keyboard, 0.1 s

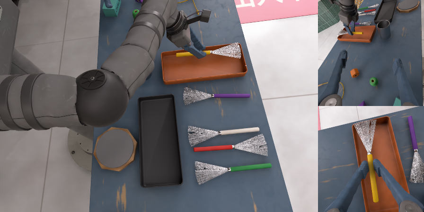R 84 621 450, 51 86 1, 2 0 -100, 13. L -187 520 649, 48 56 -68, -86 44 -25, 124. Camera 1484, -10 93 37, 99 11 0

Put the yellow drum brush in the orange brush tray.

R> f9 x12
